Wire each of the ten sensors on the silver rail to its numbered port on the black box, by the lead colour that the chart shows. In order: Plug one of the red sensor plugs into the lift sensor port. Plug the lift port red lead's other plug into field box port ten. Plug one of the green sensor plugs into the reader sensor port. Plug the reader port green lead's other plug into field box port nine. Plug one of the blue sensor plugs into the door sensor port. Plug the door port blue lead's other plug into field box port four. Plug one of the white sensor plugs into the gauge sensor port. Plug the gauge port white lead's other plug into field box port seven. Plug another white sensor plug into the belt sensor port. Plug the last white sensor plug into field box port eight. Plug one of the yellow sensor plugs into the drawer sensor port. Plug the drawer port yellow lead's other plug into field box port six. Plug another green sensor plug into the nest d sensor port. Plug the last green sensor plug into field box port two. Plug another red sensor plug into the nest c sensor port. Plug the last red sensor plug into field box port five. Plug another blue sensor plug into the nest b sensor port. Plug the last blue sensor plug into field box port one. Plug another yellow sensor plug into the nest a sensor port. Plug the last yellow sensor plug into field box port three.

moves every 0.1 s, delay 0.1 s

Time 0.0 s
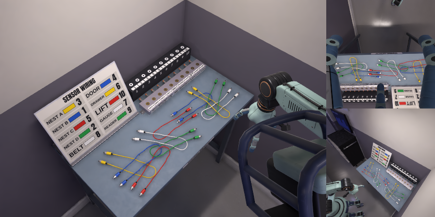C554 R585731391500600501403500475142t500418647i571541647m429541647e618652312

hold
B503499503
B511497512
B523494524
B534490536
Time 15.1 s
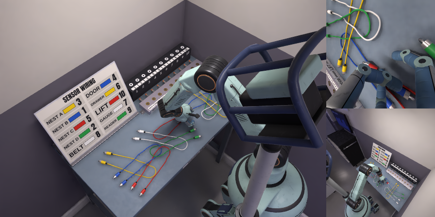C554 R537810463553576537438565456044t500528602i524519646m474517647e542686419

R491492494i499491502m503498501
R494494496i497489501m504495501
R497497498
Rm501499500
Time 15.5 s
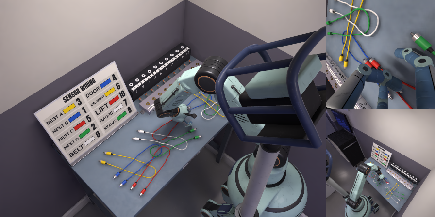C554 R533806460552577537438564456051t500528603i529519650m472524649e542685416

R500500500
hold
hold
hold
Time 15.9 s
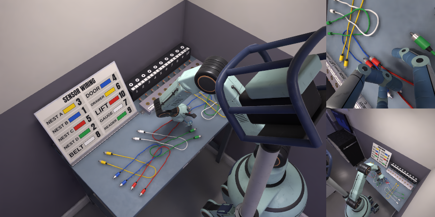C554 R533806460553577537438564456048t500528603i528517650m473523649e542685416

Ri489493499m510489499
Ri488492498m511487498
Ri489493497m510487497
hold
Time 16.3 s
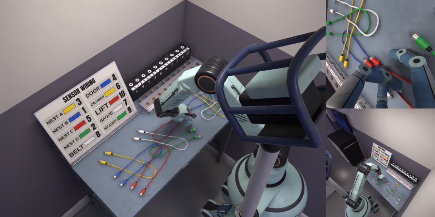C554 R533806460553577537438564456036t500528602i521512649m480516649e542685416

hold
Rm501499500
hold
hold
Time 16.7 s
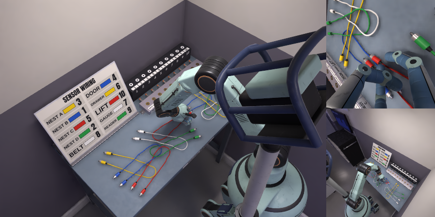C554 R533806460553577537438564456026t500528603i515509647m485509646e542685416

hold
hold
hold
hold
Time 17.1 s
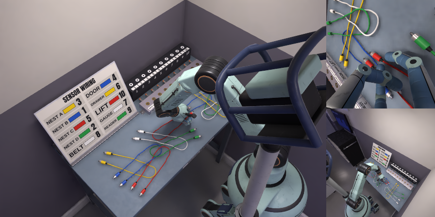C554 R533806460553577537438564456026t500528602i515509647m485509647e542685416

hold
hold
hold
R500501502500495500500
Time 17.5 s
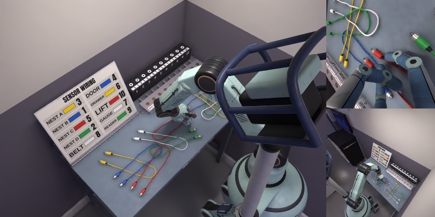C554 R533806460553577537438564456026t500528603i515509647m485509647e542685416

R499503505500491501500
R499504506500489501500
R499504507500488500500
R500506506499489500500
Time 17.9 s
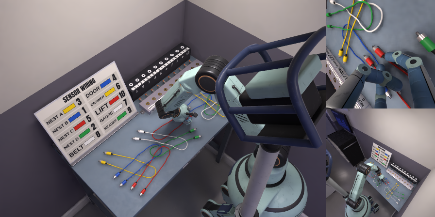C554 R532807462548577543442564449026t500528602i515509647m485509647e543684416

R500508504500493500500
R501509503500497500500
R501509502
R501507502
